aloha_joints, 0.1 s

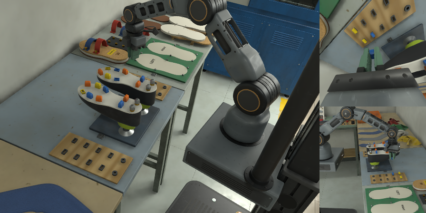R joints 8 45 74 0 61 -83, 610 -81 165, -1 0 -100, -96 27 1, 11. Torso joints 546. Base. Camera -41 811 830, 36 -67 -65, -83 -55 10
[0.145, 0.784, 1.299, -0.005, 1.068, -1.441, 0.12, 0.546, 0.000, 0.000, 0.000]

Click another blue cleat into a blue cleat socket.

[0.059, 0.682, 1.381, -0.001, 1.094, -1.085, 0.00, 0.546, 0.000, 0.000, 0.000]
